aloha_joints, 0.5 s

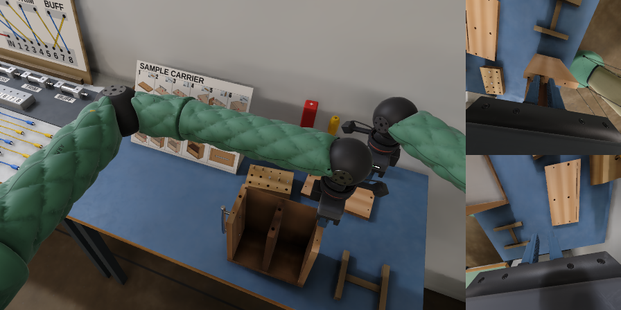R joints 86 49 -92 102 86 -86 144, 792 -249 231, 0 -1 -100, 100 -1 0, 18. L joints 80 13 -85 107 81 -95 5, 620 -173 246, 1 0 -100, -100 -3 -1, 16. Torso joints 759. Base. Camera 180 -124 931, 60 24 -76, 38 -93 0
[1.397, 0.230, -1.483, 1.872, 1.406, -1.663, 0.085, 0.15, 1.507, 0.848, -1.599, 1.784, 1.497, -1.507, 2.518, 0.17, 0.759, 0.000, 0.000, 0.000]

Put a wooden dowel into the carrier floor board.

[1.406, 0.229, -1.470, 1.896, 1.421, -1.678, 0.109, 0.15, 1.507, 0.848, -1.599, 1.783, 1.497, -1.507, 2.517, 0.16, 0.759, 0.000, 0.000, 0.000]
